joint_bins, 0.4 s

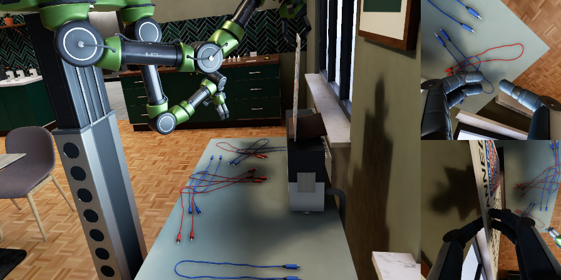R joints -39 70 65 -29 -95 -152, 676 175 568, 12 -1 -99, -99 4 -12, 0, tips 0 -10 145, 12 5 145, -12 6 145. L joints 47 -4 121 -34 -94 -115, 313 540 184, 15 6 -99, -47 88 -2, 24, tips 0 21 130, 12 -20 131, -12 -20 131. Torso joints 697. Base. Camera 608 -999 679, -22 91 -36, 97 19 -11

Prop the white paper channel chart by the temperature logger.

135 146 86 137 143 135 0 128 128 128 128 129 129 128 129 129 128 128 128 128 128 128 49 128 128 128 128 128 128 128 128 128 128 128 128 128
